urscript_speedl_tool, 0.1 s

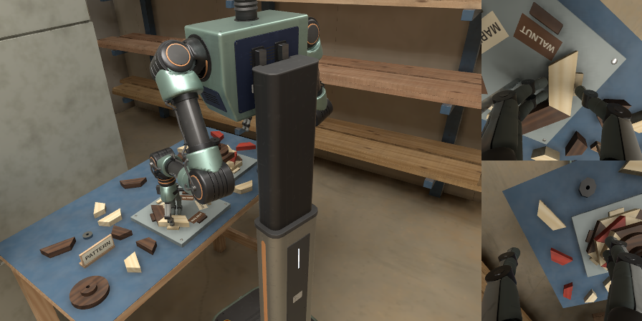R 40 700 1542, 0 100 0, -78 0 -62, 126, tips 0 -75 146, 12 74 147, -12 74 147. L -286 832 1063, 1 100 0, -11 0 -99, 41, tips 0 29 145, 12 -29 147, -12 -29 147. Base. Camera 883, -3 50 87, 100 6 0

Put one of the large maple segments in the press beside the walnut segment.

speedl(in_tool([0.000, 0.000, 0.000, 0.00, 0.00, 0.00]), a=5) # right
rq_move(0) # right
set_thumb([0.000, 0.000, 0.000]) # right
set_index([0.000, 0.000, 0.000]) # right
set_middle([0.000, 0.000, 0.000]) # right
speedl(in_tool([-0.100, 0.064, -0.081, 0.02, 0.03, -0.80]), a=5) # left
rq_move(160) # left
set_thumb([0.000, 0.012, 0.000]) # left
set_index([0.000, 0.000, 0.000]) # left
set_middle([0.000, 0.000, 0.000]) # left
set_base([0.000, 0.000, 0.00])
